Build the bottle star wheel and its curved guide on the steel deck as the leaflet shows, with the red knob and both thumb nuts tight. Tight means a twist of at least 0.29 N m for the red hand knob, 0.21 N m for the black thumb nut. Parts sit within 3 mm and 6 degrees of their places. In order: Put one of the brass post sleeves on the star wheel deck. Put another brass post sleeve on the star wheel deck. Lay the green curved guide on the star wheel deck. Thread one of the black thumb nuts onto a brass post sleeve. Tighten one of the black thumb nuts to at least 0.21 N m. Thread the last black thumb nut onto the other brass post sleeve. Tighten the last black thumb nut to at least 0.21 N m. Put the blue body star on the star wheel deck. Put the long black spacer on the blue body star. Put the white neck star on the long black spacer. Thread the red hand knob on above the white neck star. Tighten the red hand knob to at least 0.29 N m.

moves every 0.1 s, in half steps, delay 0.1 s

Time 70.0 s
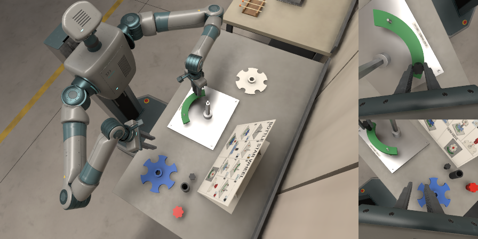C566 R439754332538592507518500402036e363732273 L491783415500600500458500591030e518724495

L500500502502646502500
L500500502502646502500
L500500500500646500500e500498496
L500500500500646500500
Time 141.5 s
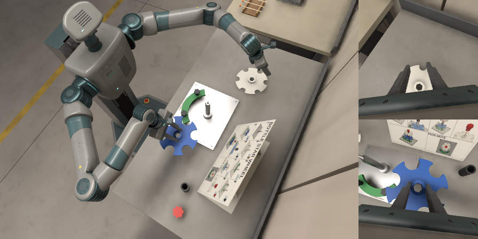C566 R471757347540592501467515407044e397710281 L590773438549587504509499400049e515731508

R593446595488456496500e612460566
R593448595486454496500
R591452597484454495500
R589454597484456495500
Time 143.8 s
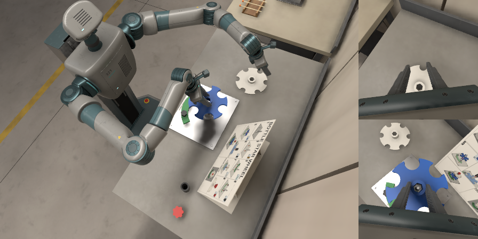C566 R506755386540591506515500401044e434705310 L590774438549587504509499400049e515730508

hold
R498496498500500498500
R496498498
R496500500500498496500
R496504500
R496508500
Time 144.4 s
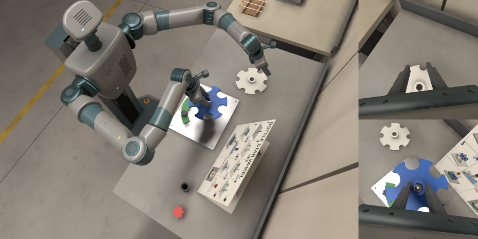C566 R506755386541591506515500401044e434706310 L590774438549587504509499400049e515730508

R496508500500500500500
R496508500
R498508500
R498508500
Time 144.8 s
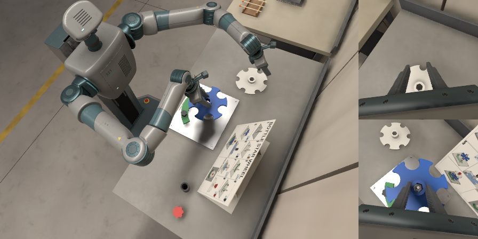C566 R506757386541591506515500401044e434707310 L590774438549587504509499400049e515730508

R498508500
R496508498
R496510500
hold
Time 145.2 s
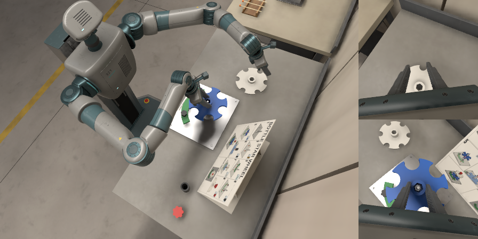C566 R506759386541591506515499401044e434709310 L590774438549587504509499400049e515730508

R496504500
hold
hold
hold
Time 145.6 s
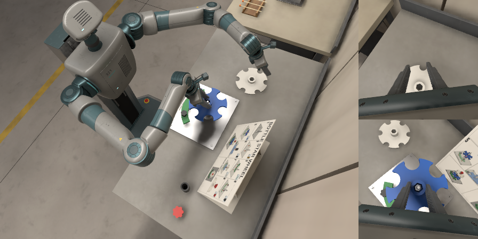C566 R506760386541591506515500401044e434709310 L590774438549587504509499400049e515730508

R498510498
R498526498e498514496
R498544500
R496554500
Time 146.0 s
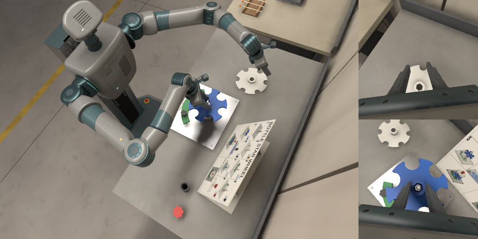C566 R506764386541591506515500401044e434711309 L590773438549587504509499400049e515730508

R496560500
R496562500
R496564500
R496562500502500500500
